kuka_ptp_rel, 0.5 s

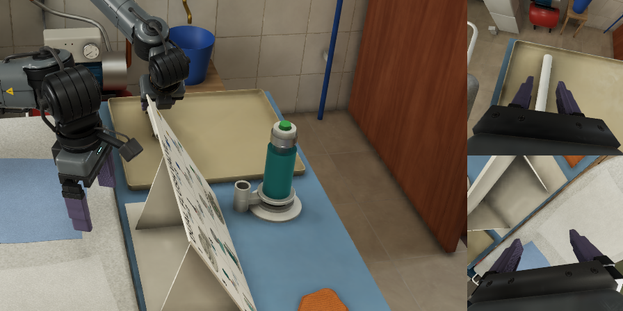R joints 15 -1 -35 92 58 -104 136, 463 -62 240, 6 13 -99, 37 -92 -10, 94. L joints -22 21 1 91 -18 -100 -20, 172 440 76, -47 40 -79, 64 77 0, 46. Torso joints 686. Base. Camera 1155 -758 1030, -44 69 -58, 81 58 8

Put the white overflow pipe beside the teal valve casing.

L: PTP_REL {A1 4.28, A2 1.20, A3 -5.20, A4 -10.10, A5 1.18, A6 6.16, A7 2.41}
L: GRIP(6.4)
